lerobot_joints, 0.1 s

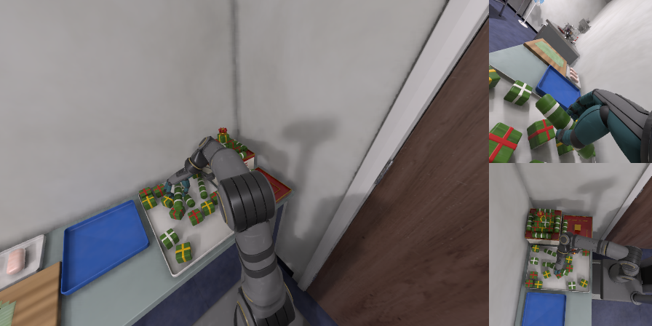R joints 10 14 -7 95 52 77 -104, 478 29 111, 7 20 -98, 30 93 21, 23, tips 13 21 104, 17 58 105, 3 57 105. Torso joints 372. Base. Camera 7 103 560, 62 -51 -59, -64 -77 0
{"j1.pos": 10.3, "j2.pos": 14.0, "j3.pos": -6.7, "j4.pos": 94.6, "j5.pos": 52.3, "j6.pos": 77.4, "j7.pos": -104.0, "grip.pos": 29, "thumb_x.pos": 13.1, "thumb_y.pos": 21.4, "thumb_z.pos": 104.1, "index_x.pos": 17.1, "index_y.pos": 57.6, "index_z.pos": 104.6, "middle_x.pos": 2.8, "middle_y.pos": 57.2, "middle_z.pos": 105.0, "t1.pos": 372.3, "forward.pos": 0.0, "left.pos": 0.0, "turn_left.pos": 0.0}

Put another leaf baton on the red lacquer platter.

{"j1.pos": 14.5, "j2.pos": 7.2, "j3.pos": -11.1, "j4.pos": 100.5, "j5.pos": 50.4, "j6.pos": 75.2, "j7.pos": -100.6, "grip.pos": 11, "thumb_x.pos": 13.8, "thumb_y.pos": 32.5, "thumb_z.pos": 101.3, "index_x.pos": 17.0, "index_y.pos": 52.0, "index_z.pos": 103.1, "middle_x.pos": 3.1, "middle_y.pos": 52.1, "middle_z.pos": 103.4, "t1.pos": 372.4, "forward.pos": 0.1, "left.pos": -0.1, "turn_left.pos": 0.0}
